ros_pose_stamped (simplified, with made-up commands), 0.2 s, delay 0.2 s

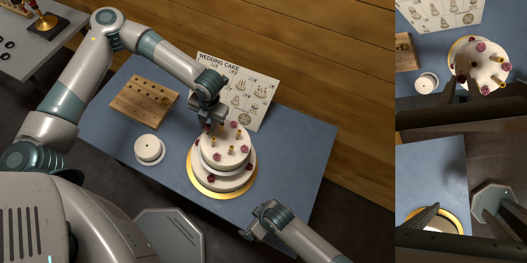R 425 -240 151, 0 14 -99, -100 1 0, 128. L 534 99 330, 0 0 -100, 26 -97 0, 30. Base. Camera 231 -172 1116, 30 33 -90, 69 -72 -3
right_pose: {position: {x: 0.4247, y: -0.2400, z: 0.1514}, orientation: {x: -0.703, y: 0.707, z: 0.051, w: 0.052}}
right_gripper: {position: 0.1280}
left_pose: {position: {x: 0.5340, y: 0.0994, z: 0.3297}, orientation: {x: -0.991, y: -0.130, z: 0.001, w: 0.000}}
left_gripper: {position: 0.0299}
base: {forward: 0.0000, left: 0.0000, turn_left: 0.000}

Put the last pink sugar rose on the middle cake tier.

right_pose: {position: {x: 0.4247, y: -0.2399, z: 0.1515}, orientation: {x: -0.703, y: 0.707, z: 0.050, w: 0.052}}
left_pose: {position: {x: 0.5340, y: 0.0994, z: 0.3092}, orientation: {x: -0.991, y: -0.130, z: 0.000, w: 0.000}}
left_gripper: {position: 0.0262}
base: {forward: 0.0000, left: -0.0001, turn_left: 0.000}
